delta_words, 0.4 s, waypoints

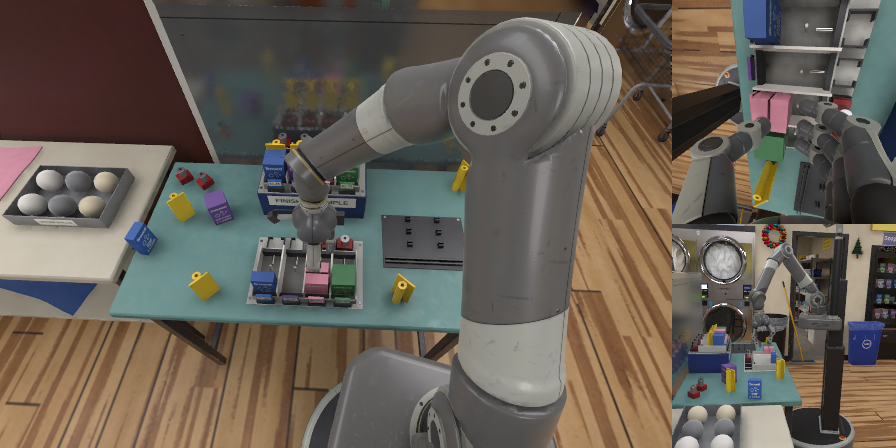R -47 717 388, -1 99 -16, 5 16 99, 35, tips 0 -30 175, 30 27 178, 0 28 178, -30 28 178. Base. Head 15 56. Camera 1704, 0 83 56, 100 0 0

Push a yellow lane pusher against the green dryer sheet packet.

R right 7 up 15 away 5 open 18t500490500i500510500m500509500r500510500 B500500500
